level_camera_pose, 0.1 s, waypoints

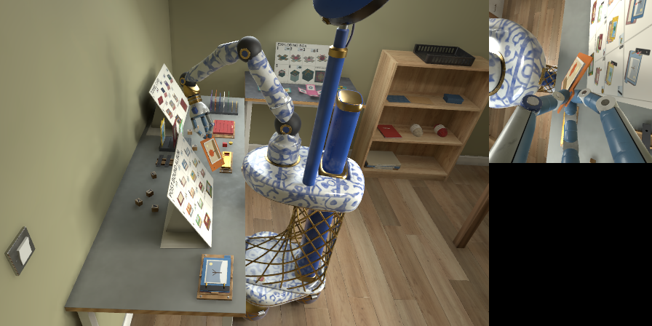R -107 811 1306, 38 80 -47, -76 56 34, 0, tips 0 -9 146, 6 3 145, -5 3 146. Base. Camera 1060, 4 59 81, 100 -7 0
R473703576538580453424556534000t500500500i500500500m500500500 B500500500

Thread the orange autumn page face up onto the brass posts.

R475702568538576448429561535018t500521486i480484483m520483482
